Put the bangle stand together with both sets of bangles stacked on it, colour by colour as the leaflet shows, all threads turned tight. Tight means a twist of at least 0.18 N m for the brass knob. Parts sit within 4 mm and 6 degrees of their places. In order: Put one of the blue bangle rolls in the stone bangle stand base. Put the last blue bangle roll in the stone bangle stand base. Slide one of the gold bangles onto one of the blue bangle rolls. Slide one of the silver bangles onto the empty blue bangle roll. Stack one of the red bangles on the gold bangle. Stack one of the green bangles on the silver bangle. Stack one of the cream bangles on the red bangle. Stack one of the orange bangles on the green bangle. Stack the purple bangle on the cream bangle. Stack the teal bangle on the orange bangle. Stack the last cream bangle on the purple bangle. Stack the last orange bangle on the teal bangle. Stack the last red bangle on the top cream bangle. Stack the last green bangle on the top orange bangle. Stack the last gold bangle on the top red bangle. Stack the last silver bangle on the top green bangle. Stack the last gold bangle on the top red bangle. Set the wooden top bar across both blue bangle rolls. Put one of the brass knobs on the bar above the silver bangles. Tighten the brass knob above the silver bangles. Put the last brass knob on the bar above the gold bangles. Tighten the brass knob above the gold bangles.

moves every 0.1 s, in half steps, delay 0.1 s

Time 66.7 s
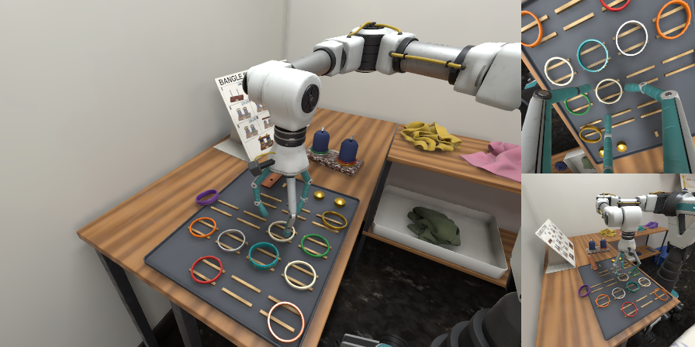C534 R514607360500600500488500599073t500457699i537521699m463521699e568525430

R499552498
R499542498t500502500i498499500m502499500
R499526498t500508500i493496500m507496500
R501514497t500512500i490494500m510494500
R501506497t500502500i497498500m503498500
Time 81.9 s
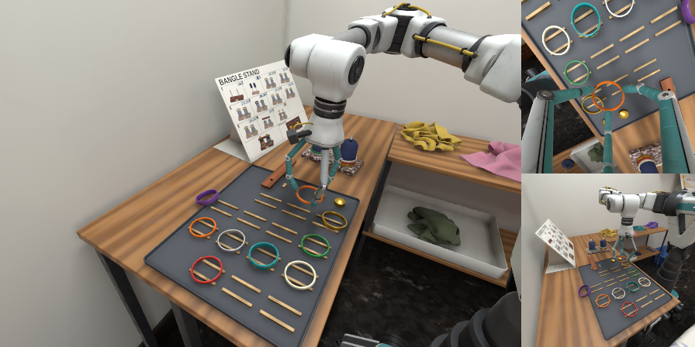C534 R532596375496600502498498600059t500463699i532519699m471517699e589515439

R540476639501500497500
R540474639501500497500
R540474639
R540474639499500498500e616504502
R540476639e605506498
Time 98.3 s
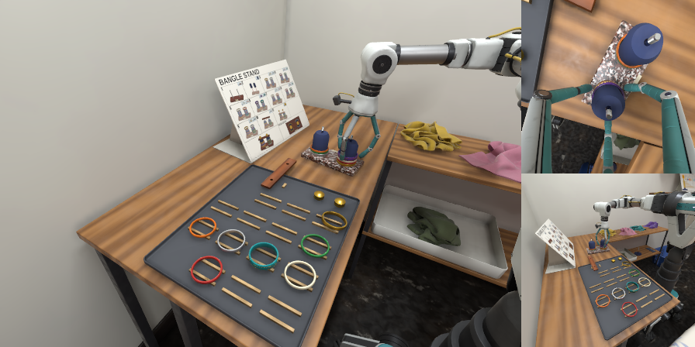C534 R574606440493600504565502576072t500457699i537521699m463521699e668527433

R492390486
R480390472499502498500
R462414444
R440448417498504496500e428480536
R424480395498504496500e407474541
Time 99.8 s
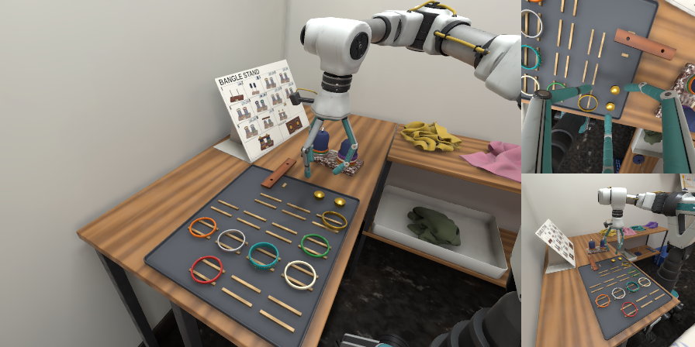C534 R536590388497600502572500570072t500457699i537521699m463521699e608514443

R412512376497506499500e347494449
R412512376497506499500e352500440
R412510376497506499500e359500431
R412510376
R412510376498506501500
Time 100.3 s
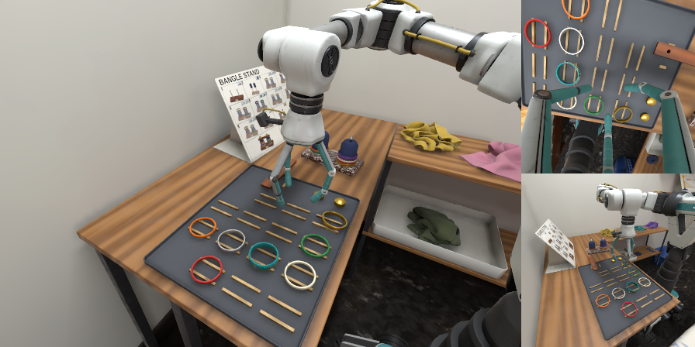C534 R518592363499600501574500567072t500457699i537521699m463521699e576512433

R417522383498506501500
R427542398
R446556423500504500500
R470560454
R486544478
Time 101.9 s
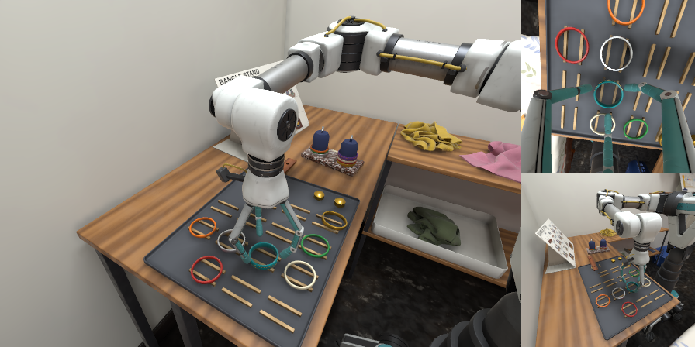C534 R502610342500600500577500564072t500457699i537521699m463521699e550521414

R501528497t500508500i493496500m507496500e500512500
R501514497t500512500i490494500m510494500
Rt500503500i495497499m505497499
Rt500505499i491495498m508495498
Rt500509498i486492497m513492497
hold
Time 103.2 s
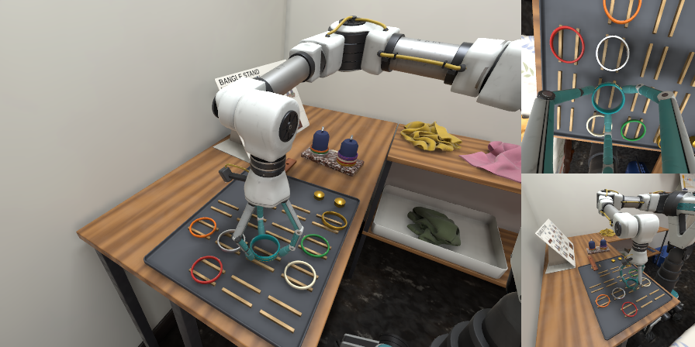C534 R503609345500600501577500564060t500464699i532518699m468518699e553520416

R557462621499500498500
R559468627e623486583
R560470629e626486573
R562470628
R562470628
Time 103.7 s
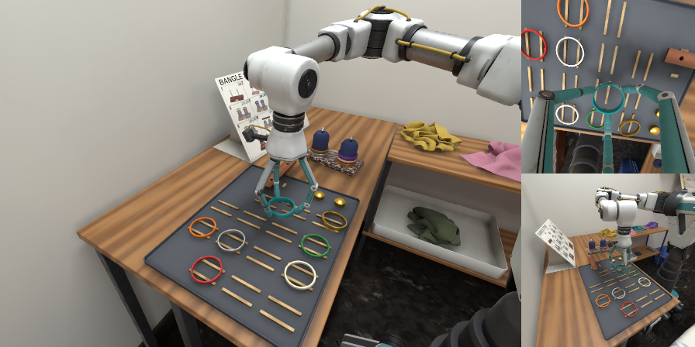C534 R514601368499600500577501564060t500464699i532518699m468518699e574516432

R560470629
R559472627i488492497m513494497
R559472627
R560470629e625504524
R560470629e622500517
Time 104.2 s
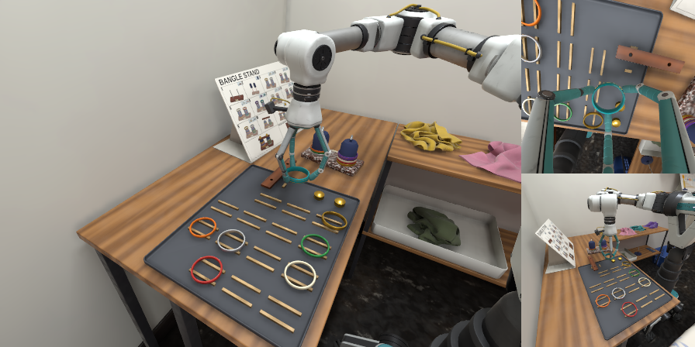C534 R526595394500600500577500564060t500464699i532518699m469518699e600516442

R562470628e617502510
R561472626e608508505
R562470628e604506500
R560472629
R560474629
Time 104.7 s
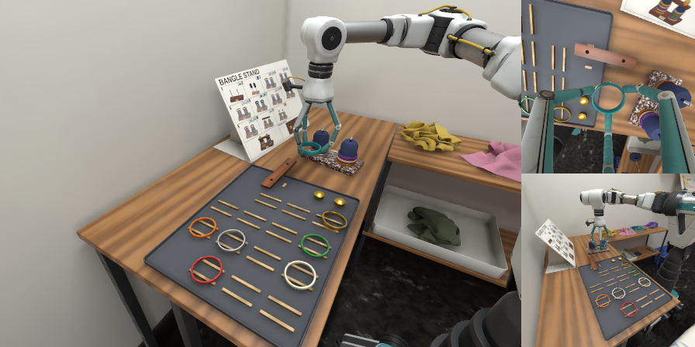C534 R538590421500600500577500564060t500464699i532518699m469519699e624517445

R560478629
R558482625
R555486618
R545492594
R534496566i486493497m512493498
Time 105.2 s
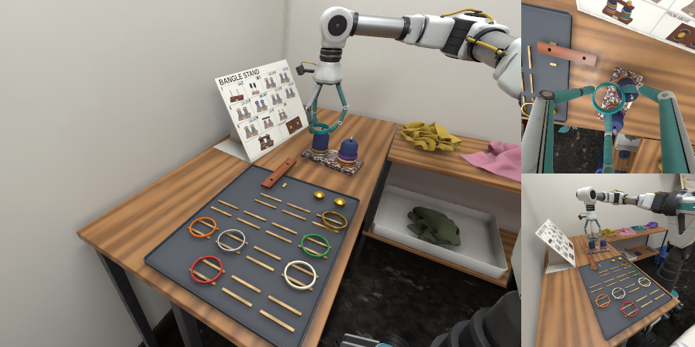C534 R549586447500600499577501564060t500464699i532518699m469519699e638519443

R519496535
R509496516
hold
hold
hold
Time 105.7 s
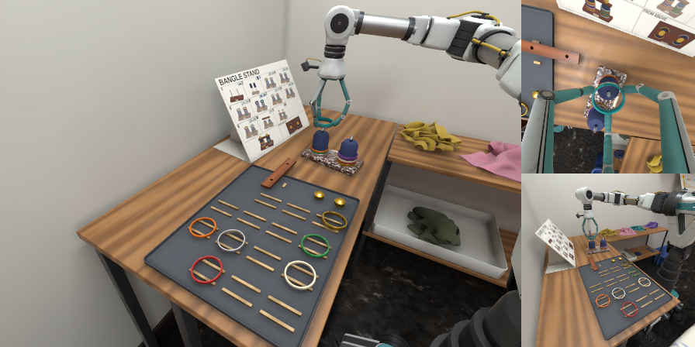C534 R554586456500600500577500564060t500464699i532519699m468518699e642520443

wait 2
R500508496
R501524497
R501554497
R501580497
R501594497
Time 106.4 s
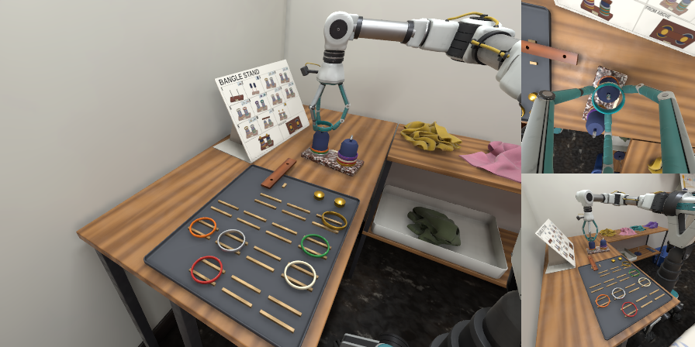C534 R554591456500600500577500564060t500464699i532519699m468518699e642521443

R501594497e498516501
R501574497
R501552497t500506499i491494498m509495498
R503528497t500502500i497498500m503498500
R501512497500502500500t500499500i501500500m499500500
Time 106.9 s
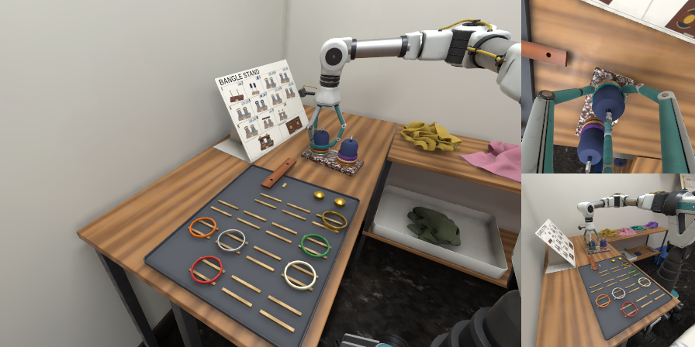C534 R554607456500600500577500564060t500464699i532518699m468518699e641524443

R501502497t500499500i501501500m499501500
Rt500498500i501501500m499501500
Rt500498500i502501500m498501500
Rt500496500i504502500m496502500
Rt500496500
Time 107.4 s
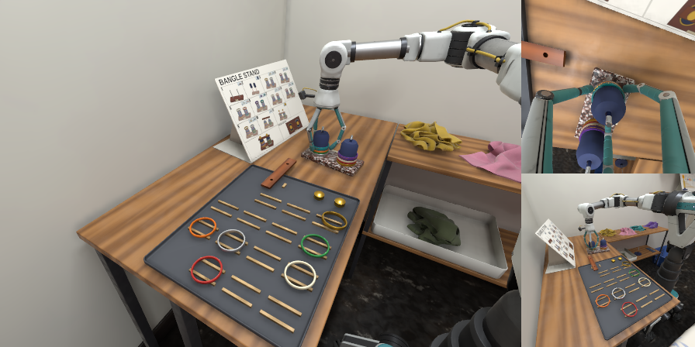C534 R554608456500600500577500563066t500461699i534520699m466520699e641524443

hold
R501488497
R501474497
R501446497
R501414497
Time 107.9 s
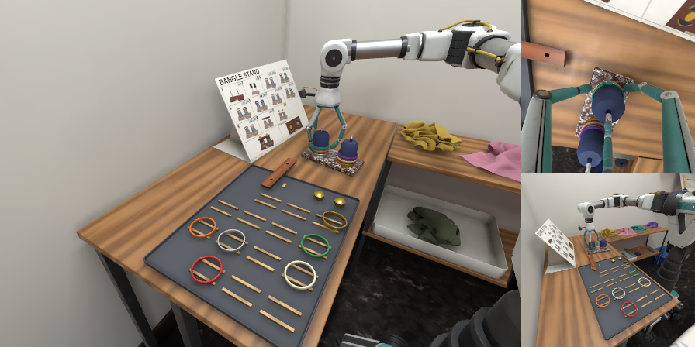C534 R554606456500600500577500563072t500457699i537521699m463521699e641524443

R497392488500498500500
R494388470500496500500
R486410441500490500500
R477444408500484500500e482480503
R470476380500480500500
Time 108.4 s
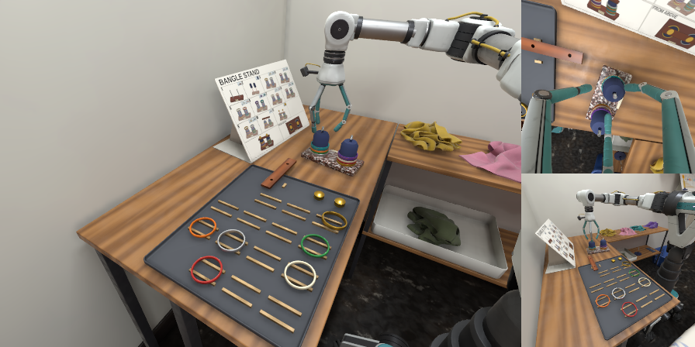C534 R553588451500600500575500566072t500457699i537521699m463521699e642520443

R465494363500478500500
R463502357500476500500
R464506355499476498500
R463510353499476498500
R463510353498476501500e419488503
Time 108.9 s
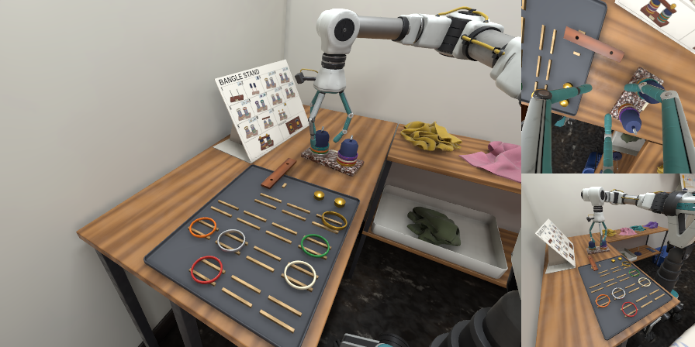C534 R545587425500600501564499577072t500457699i537521699m463521699e633518444

R463510353498476501500e416484502
R464510355498476501500
R464510355498476501500
R464512355498476501500
R464510355498476501500e381490480
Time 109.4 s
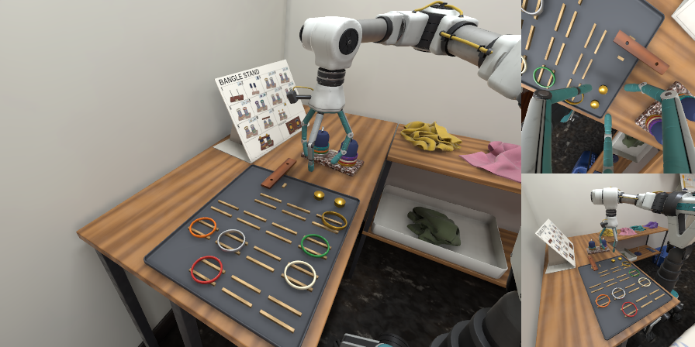C534 R538589396500600501550500586072t500457699i537521699m463521699e614514444

R465510354500476500500e374488472
R465510354500476500500e367488460
R465512354498476501500e367492451
R464512355498476501500
R464510355498478501500
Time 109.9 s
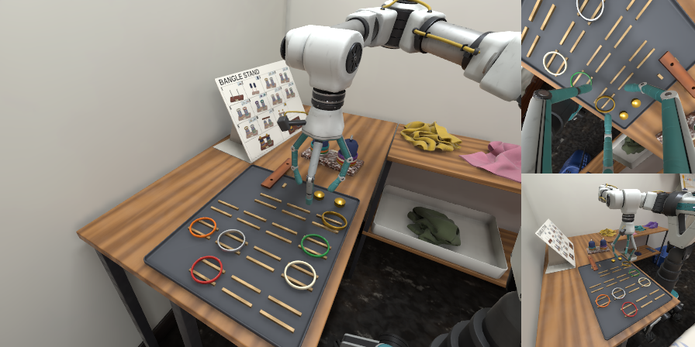C534 R530592367500600501535499594072t500457699i537521699m463521699e586512437

R464510355498476501500
R464510355498476501500
R467522364498478501500
R471542382500480500500e404518421
R478556412500486500500
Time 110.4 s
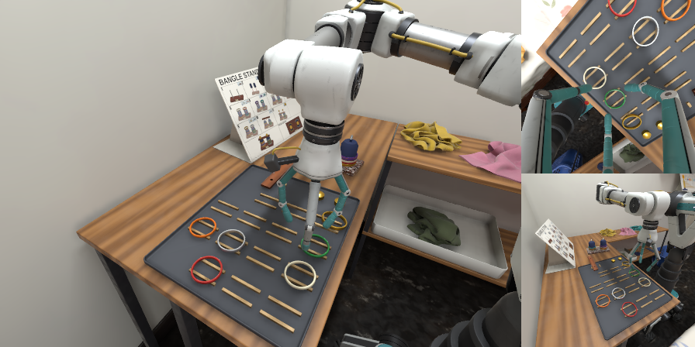C534 R523595339500600500520500598072t500457699i537521699m463521699e559512421

R489558446
R496544476
R499526492
R501510497
hold
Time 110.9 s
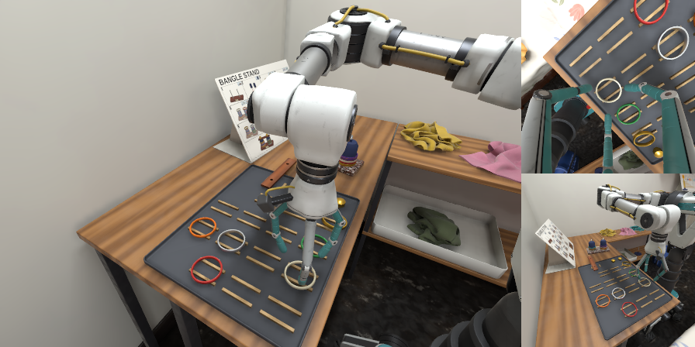C534 R521605330501600500515500599072t500457699i537521699m463521699e549517412

hold
R501508497
R501520497
R501540497
R501552497
R501552497
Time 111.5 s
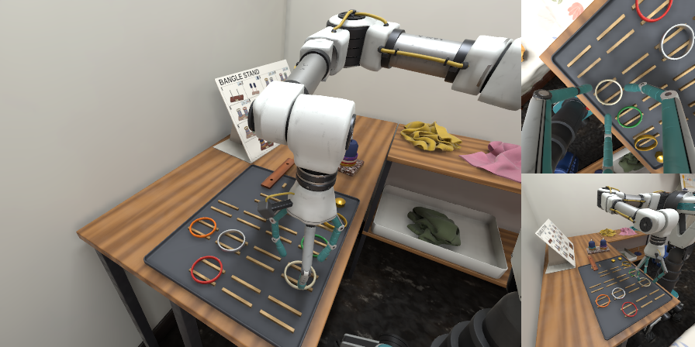C534 R521609330500600500515500599072t500457699i537521699m463521699e549518412

R501542497t500502500i498499500m502499500
R501526497t500508500i493496500m507496500
R501516497t500512500i490494500m510494500
Rt500503500i496497500m504498500
Rt500505499i491495498m509495498
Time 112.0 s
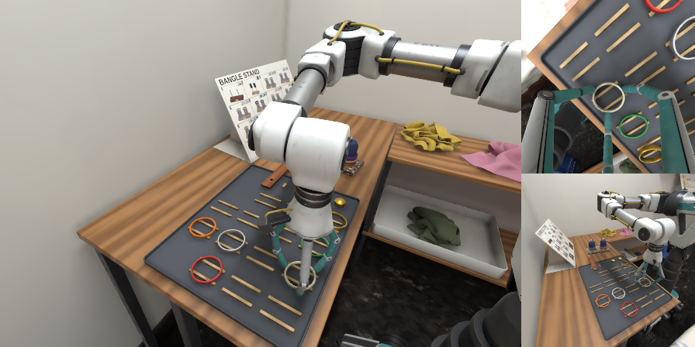C534 R521616330500600500515500599061t500464699i533519700m468519699e548523412

Rt500510498i486492497m514492497
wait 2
R501486497
R503472503
R511446521
R523430545501498502500
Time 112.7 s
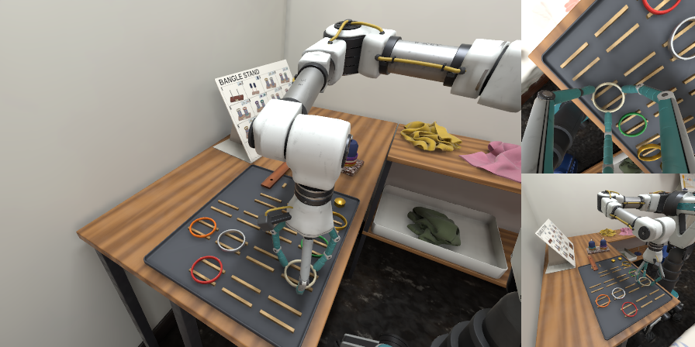C534 R521614331500600500515500599060t500464699i532518699m468519699e549523412

R538434575
R551448598500498500500
R560462614e624476596
R561466622
R564468623
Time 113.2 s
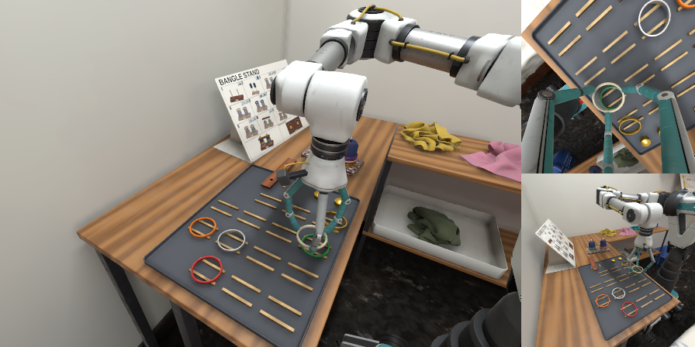C534 R529603348499600500514500599060t500464699i532518699m468519699e564516425

R563470621502498499500
R563470621
R561470622
R561470622501498497500e667504543
R561470622e669504532
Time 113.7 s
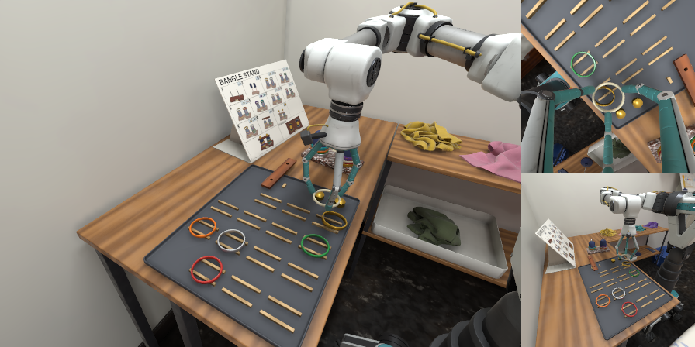C534 R542597373499600500513500599060t500464699i532518699m468519699e594515441

R561470622501498497500e666508520
R562470624502498499500m513491497e665512507
R563470621
R563470621502498499500
R563472621
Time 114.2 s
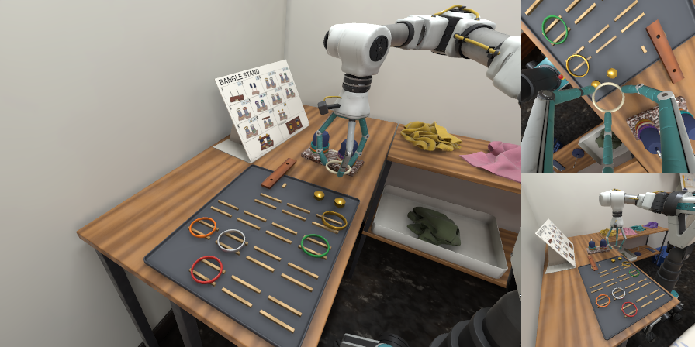C534 R554591398499600499512501599060t500464699i532518699m468518699e627516444

R562472624502498499500
R562474624
R564478623502498499500
R562484617
R557488611
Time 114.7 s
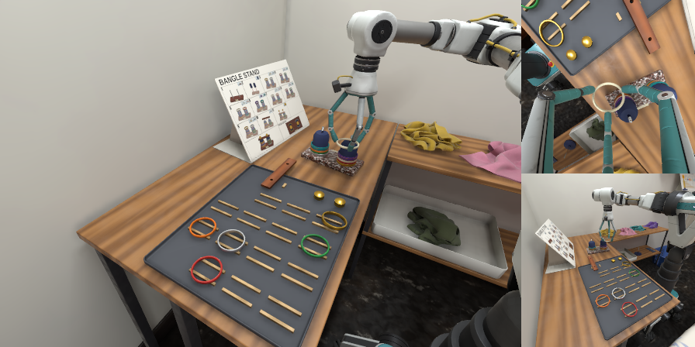C534 R566587423499600499511501599060t500464699i532518699m468518699e652521440

R546492589
R533494564502498499500
R518496534
hold
hold
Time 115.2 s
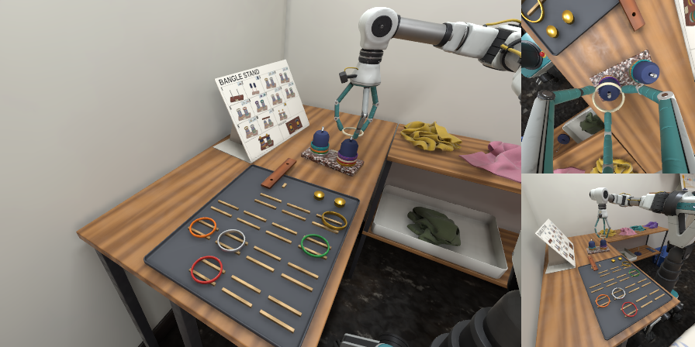C534 R574586439499600500510500600060t500464699i532518699m468518699e662524436

hold
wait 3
R501508497
R502520499
R502546499
R502568499
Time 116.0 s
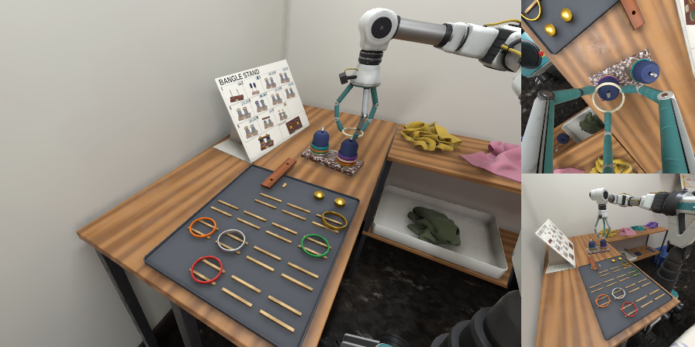C534 R574587439500600500509500600060t500464699i532518699m468518699e662524436

R501582497
R501582497
R501566497
R501544497t500507499i491494498m510494498
R499522498500502500500t500502500i497498500m503498500
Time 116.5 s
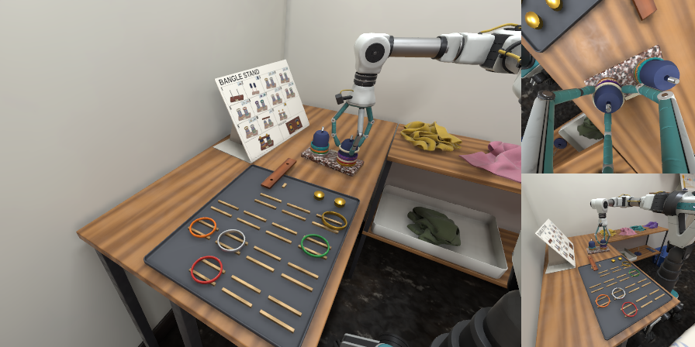C534 R574602439500600500509500600060t500464699i531518699m468518699e663526436

Rt500499500i501500500m499500500
Rt500499500i501501500m499501500
R501500497500502500500t500498500i502501500m499501500
Rt500498500i502501500m498501500
Rt500496500i504502500m496502500
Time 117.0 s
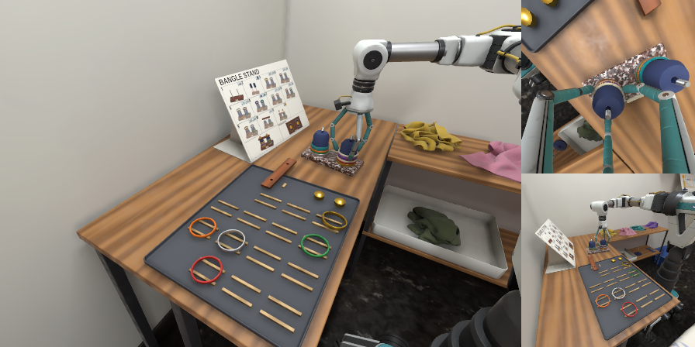C534 R574605439500600500510500599064t500462699i533519699m466519699e662526436

Rt500496500
hold
R498490496i501501500
R500476496
R498446496
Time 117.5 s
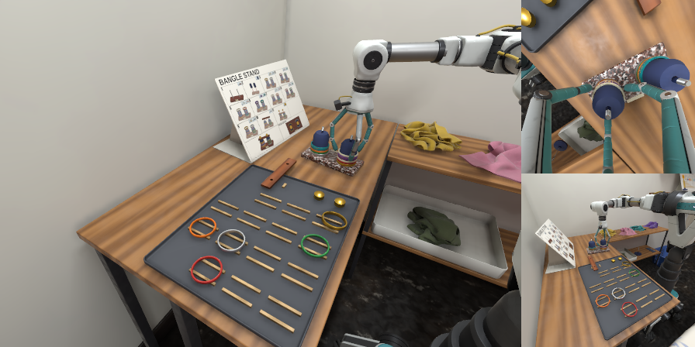C534 R574605439500600500511500599073t500457699i537521699m463521699e663526436

R498414496
R486398488500502500500
R467404473500506500500
R438430454500512500500
R410460435500518500500e409470536
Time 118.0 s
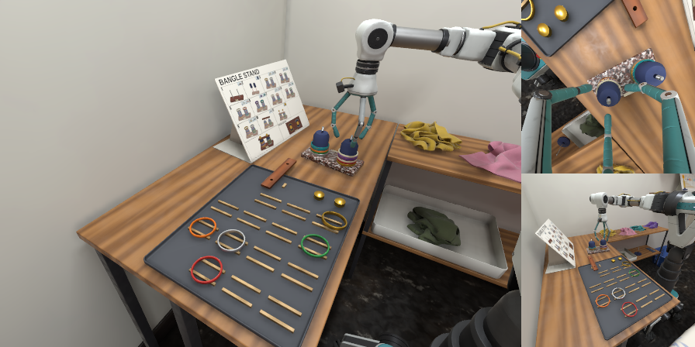C534 R572591438500600500512500599073t500457699i537522699m463521699e661524436

R392486421500522500500e387464536
R382498415500522500500
R382504413500522500500
R382508413500522500500
R382510413500524500500
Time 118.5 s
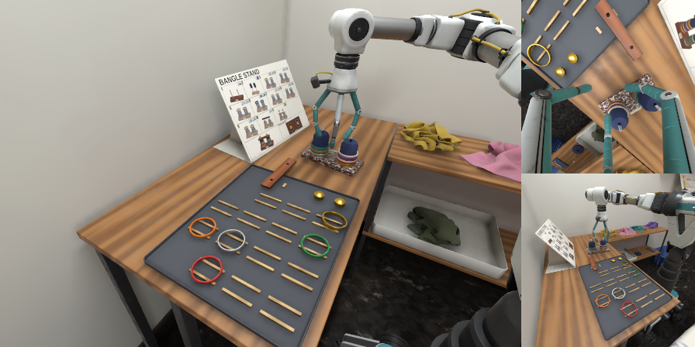C534 R552586424500600500525500597073t500457699i537522699m463521699e638518443

R379510412501524502500e357478501
R379510412501524502500e358478492
R379510412501524502500
R381510411499524503500
R380510413499522503500
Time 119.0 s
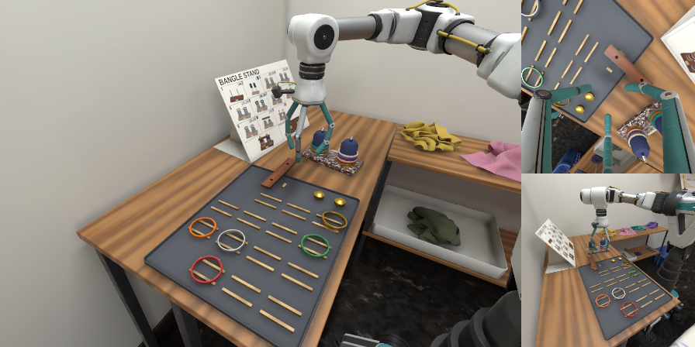C534 R528589407501600500541499591073t500457699i537522699m463521699e608513443

R382510413499522503500
R382510413501522502500
R379510412501524502500e367498440
R379510412501524502500
R379510412501524502500
